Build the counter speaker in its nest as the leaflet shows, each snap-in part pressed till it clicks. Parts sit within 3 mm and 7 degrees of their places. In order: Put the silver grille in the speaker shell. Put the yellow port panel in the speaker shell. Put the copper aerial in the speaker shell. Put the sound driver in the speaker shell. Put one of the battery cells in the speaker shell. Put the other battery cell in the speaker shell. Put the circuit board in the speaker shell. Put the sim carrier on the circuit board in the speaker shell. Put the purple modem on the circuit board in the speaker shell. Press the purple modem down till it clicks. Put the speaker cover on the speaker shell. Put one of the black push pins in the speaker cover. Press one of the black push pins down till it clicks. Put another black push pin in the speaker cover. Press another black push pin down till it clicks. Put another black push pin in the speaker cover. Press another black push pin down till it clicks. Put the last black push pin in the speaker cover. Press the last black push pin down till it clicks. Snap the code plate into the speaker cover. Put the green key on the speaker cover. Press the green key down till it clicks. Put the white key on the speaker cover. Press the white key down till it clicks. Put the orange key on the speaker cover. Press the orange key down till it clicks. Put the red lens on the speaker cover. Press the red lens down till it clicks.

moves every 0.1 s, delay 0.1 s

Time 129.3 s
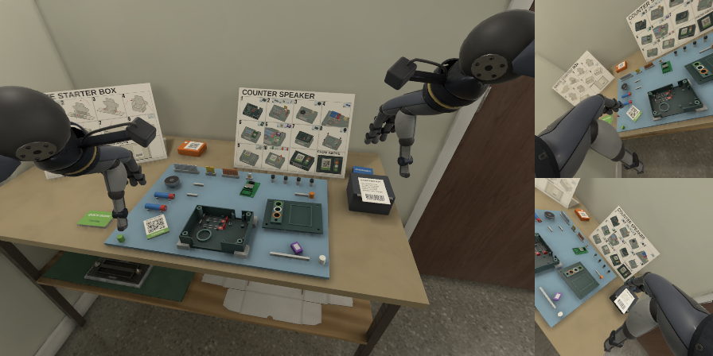C537 R558566356500600500483500599096t515488623i521606624m504606625r487607622l472604602e615508271 L440580338500600500517500401096t515512623i521394624m504394625r487393622l472396602e378559275 E490537

hold
B501500496
B503500485
B505500470
R502501501 L502500501 B507500455
R503501500 B509499444
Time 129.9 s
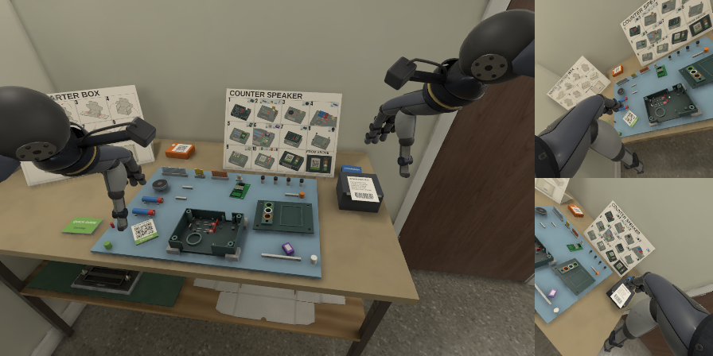C537 R558566356500600500483500599096t515488623i521606624m504606625r487607622l472604602e616508272 L440580338500600500517500401096t515512623i521394624m504394625r487393622l472396602e379559275 E490537

L502500501 B511499436
B512499432
B513499430
B512499431
B511499436
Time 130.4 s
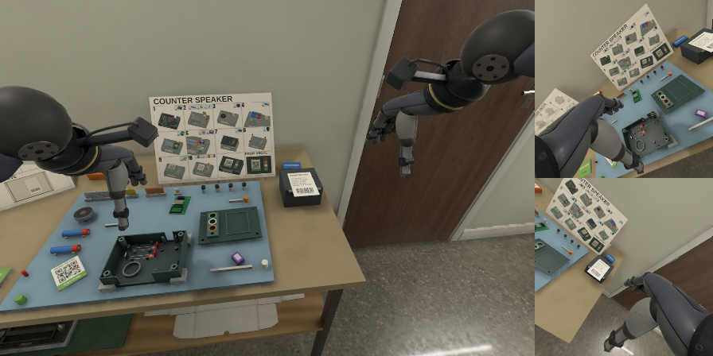C537 R558566356500600500483500599096t515488623i521606624m504606625r487607622l472604602e616508271 L440580338500600500517500401096t515512623i521394624m504394625r487393622l472396602e378559275 E490537

R501499499 B510499444
R500499499 B508500456
B505500469
B503500483
R497499499 L498499498
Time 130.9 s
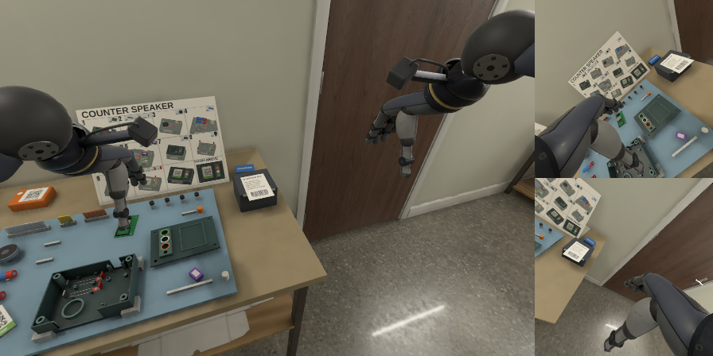C537 R558566356500600500483500599096t515488623i521606624m504606625r487607622l472604602e615508271 L440580338500600500517500401096t515512623i521394624m504394625r487393622l472396602e378559275 E490537

hold
R499500500
hold
hold
E502500
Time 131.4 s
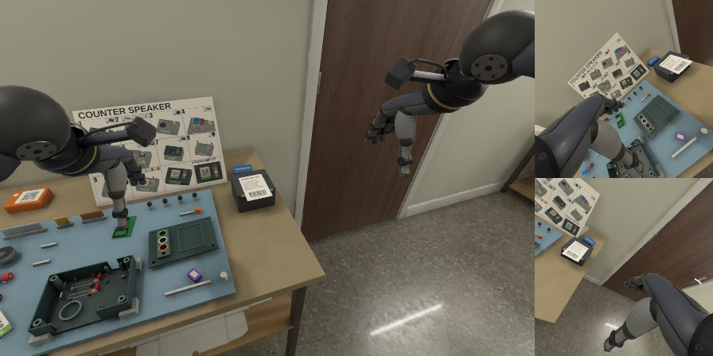C537 R558566356500600500483500599096t515488623i521606624m504606625r487607622l472604602e615508271 L440580338500600500517500401096t515512623i521394624m504394625r487393622l472396602e378559275 E490537

E518500
E547500
E580500
E607500
E619500
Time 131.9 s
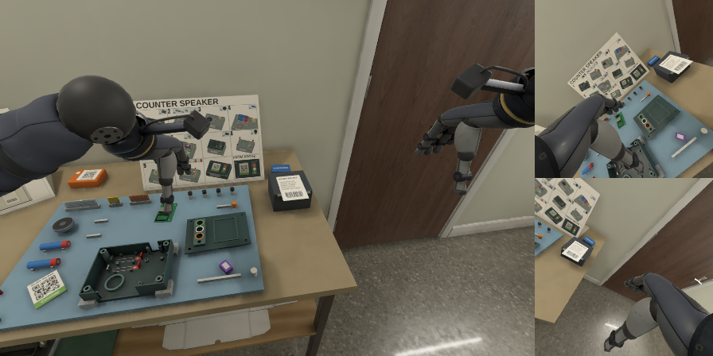C537 R590566335500600500512500599096t515488623i521606624m504606625r487607622l472604602e622508238 L472580351500600500489500401096t515512623i521394624m504394625r487393622l472396602e395559308 E507537

E613500
E590500
E555500
hold
hold
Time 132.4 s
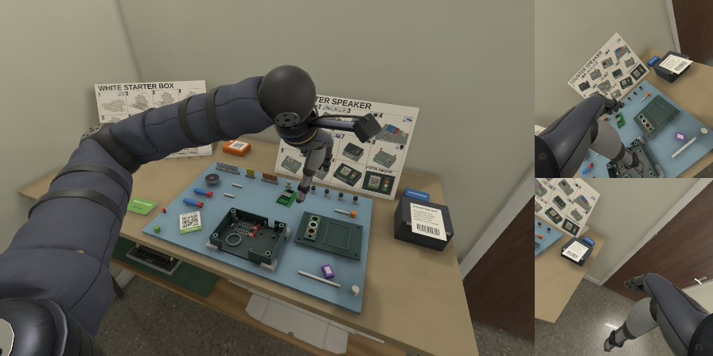C537 R626566287500600500553500585096t515488623i521606624m504606625r487607622l472604602e613508185 L527580352500600500447500415096t515512623i521394624m504394625r487393622l472396602e439559347 E532537

hold
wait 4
Lr500502500
Li501500500m501500500r500520501l501508504
Li502500500r501552487l503537506
Li502500500m502500500r502561457l507561486
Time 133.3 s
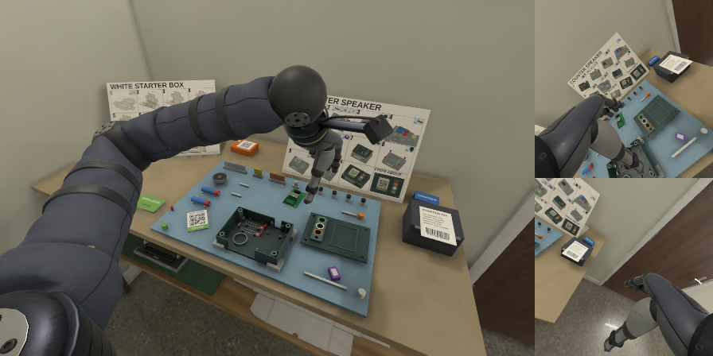C537 R627566285500600500554500584096t515488623i521606624m504606625r487607622l472604602e612508184 L528580352500600500446500416096t515512623i522395624m505394625r488421621l473410608e440559347 E533537

Lr502539448l506551460
Lr502512463l504524457
Lr501501489l500503476
Lr500500498l500500492
L499500501t500496501i500507501m500504500r500500497l500500495
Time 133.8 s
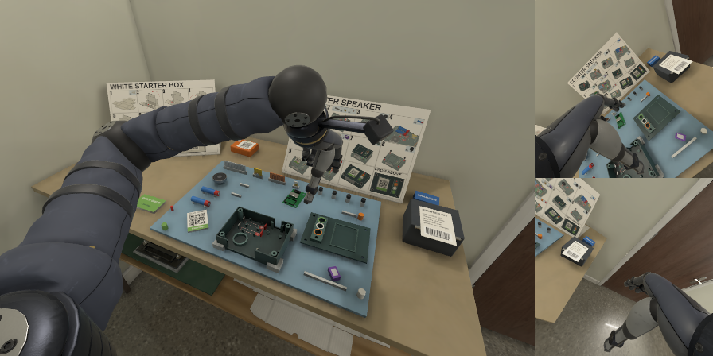C537 R627566285500600500554500584096t515488623i521606624m504606625r487607622l472604602e612508184 L528580352500600500446500416096t515512623i523394624m506394625r490460570l479461564e440559347 E533537

L494501509t500488501i500515501m500512500
L488503519i501514500m500512500
L483505528500499500500t500487500i501511500m500512500
L478506535t500488500i500512500m500512500
L475507540500499500500t500487500i500513500m500512500
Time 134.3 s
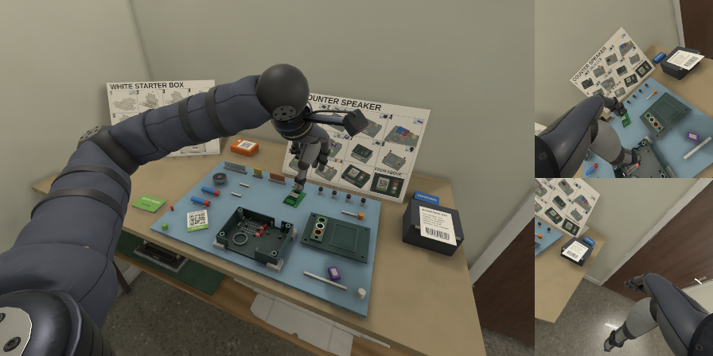C537 R627566285500600500554500584096t515488623i521606624m504606625r487607622l472604602e612508184 L521582363500600500447500415066t515495624i524415625m506411625r490460566l478461560e431561345 E533537

L473508543500498500500t500487500i500512500m500512500
L473510543t500489500i500512500m500512500
L473510543501498500500t500490500i500512500m500512500
L473510543501498500500t500491500i500505500m500512500e485502493
L474511543500498500500t500491500i500504500m500505500e487499494
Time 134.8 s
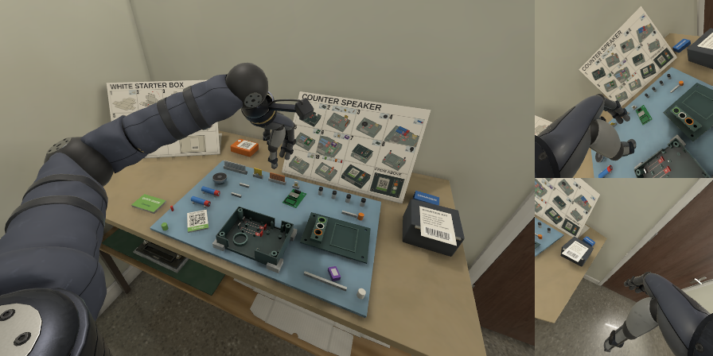C537 R627566285500600500554500584096t515488623i521606624m504606625r487607622l472604602e612508184 L506587387500600500449499414030t515477624i524434625m506431626r490460566l478461560e421564341 E533537

L474512543500498500500t500497500m500505500e492501496
L474513543501498500500t500496500
L474514542501498500500t500497499i500503499m500503499l501499499
L474515541501498499500t501488497i499506498m500506498r500500498l501499498
L475516541501497499500t500499500i500499500m500499500r500499500l501500500
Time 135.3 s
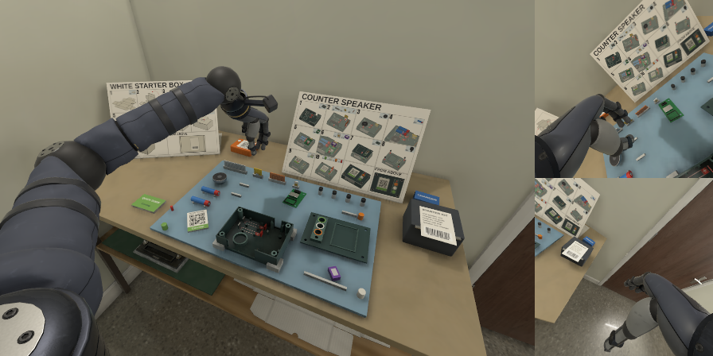C537 R627566285500600500554500584096t515488623i521606624m504606625r487607622l472604602e612508184 L491594411500600499452500412015t516468623i524438624m506438624r490460566l479461559e420565340 E533537

L475517541501497500500i500498501m500498501
L475518541r500500501l500500501
L476521540500498500500i500499500
L477523539500497500500
L478525537501497500500
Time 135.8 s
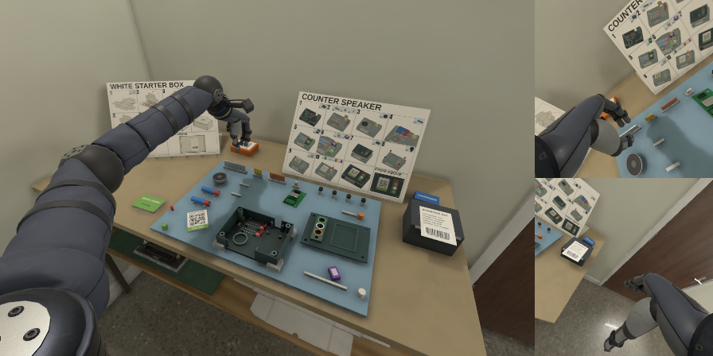C537 R627566285500600500554500584096t515488623i521606624m504606625r487607622l472604602e612508184 L477605433500600499457499410019t515470624i524436625m506436625r490460566l479461560e428568343 E533537

L482527532
L486528525501498501500
L490527517
L494524511501499500500
L498519505
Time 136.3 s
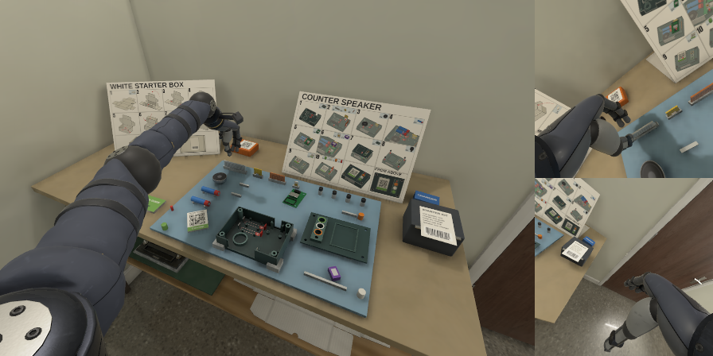C537 R627566285500600500554500584096t515488623i521606624m504606625r487607622l472604602e612508184 L469620446500600500459500409020t515470624i524436625m506436625r490460566l479461560e442571347 E533537

L500514502
L500507500
hold
L500500500
hold
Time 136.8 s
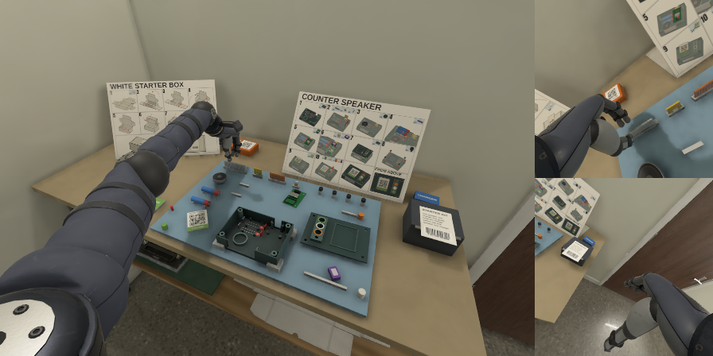C537 R627566285500600500554500584096t515488623i521606624m504606625r487607622l472604602e612508184 L469624446500600500460500409020t515470624i524436625m506436625r490460566l479461560e444573347 E533537

hold
hold
hold
L503505500
L506511500500499500500
L505515499
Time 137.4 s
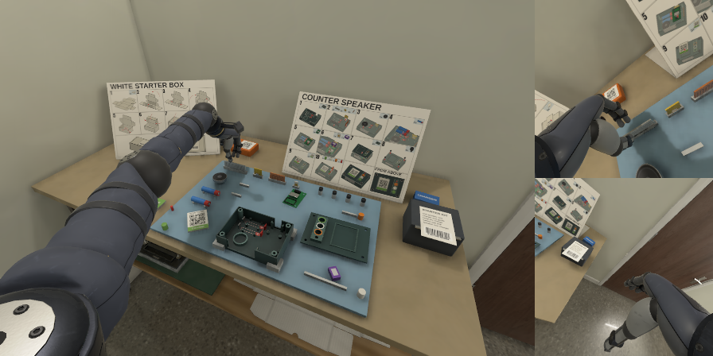C537 R627566285500600500554500584096t515488623i521606624m504606625r487607622l472604602e612508184 L471626446500600500460500408020t515470624i524436625m506436625r490460566l479461560e445574347 E533537

L502515500
L500512500
L500508499
L500504500
hold
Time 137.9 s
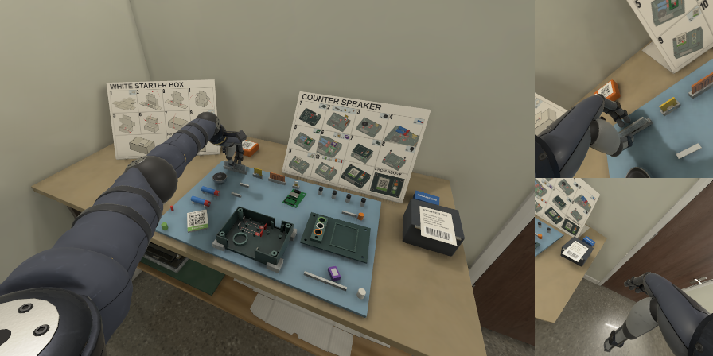C537 R627566285500600500554500584096t515488623i521606624m504606625r487607622l472604602e612508184 L471632446500600500460500408020t515470624i524436625m506436625r490460566l479461560e447576347 E533537

hold
hold
Lt500495500i500504500m500505500
hold
Li500504500m500505500
Lt500496500i500504500m500505500
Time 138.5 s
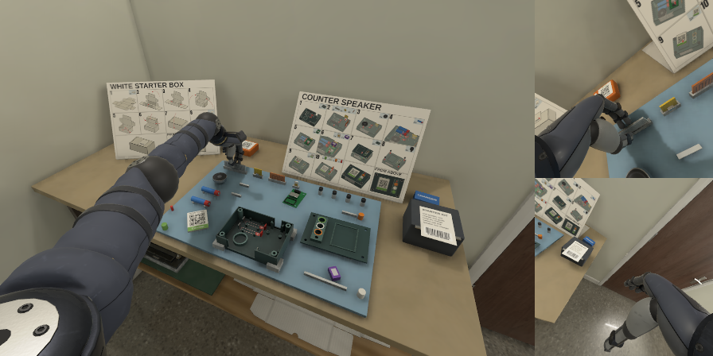C537 R627566285500600500554500584096t515488623i521606624m504606625r487607622l472604602e612508184 L471632446500600500460500408011t515466624i524439625m506441626r490460566l479461560e447576347 E533537

Lt500496500i500504500m500505500
Lt500496500i500504500m500506500
Lt500496500i500505500m500506500
Lt500496500i500505500m500502499
Lt500501500i500505500m500500499
